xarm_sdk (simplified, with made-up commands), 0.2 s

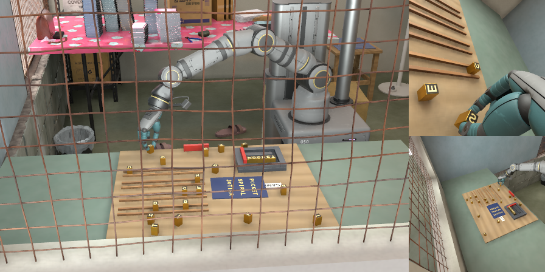R 317 -561 52, 0 0 -100, 68 -74 0, 4, tips 13 26 104, 13 50 105, 5 37 59. Base. Camera 1624 -495 743, -89 7 -45, 8 100 -1
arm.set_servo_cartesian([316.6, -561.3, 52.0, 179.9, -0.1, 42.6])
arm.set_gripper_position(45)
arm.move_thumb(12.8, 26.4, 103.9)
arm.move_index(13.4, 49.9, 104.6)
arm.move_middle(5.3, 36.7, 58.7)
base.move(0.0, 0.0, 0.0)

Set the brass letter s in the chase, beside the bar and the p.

arm.set_servo_cartesian([321.7, -534.2, 80.4, 179.1, -0.8, 47.1])
arm.set_gripper_position(0)
arm.move_thumb(13.7, 38.5, 100.3)
arm.move_index(15.0, 38.8, 100.4)
arm.move_middle(5.4, 36.7, 55.6)
base.move(-0.1, 0.0, 0.0)
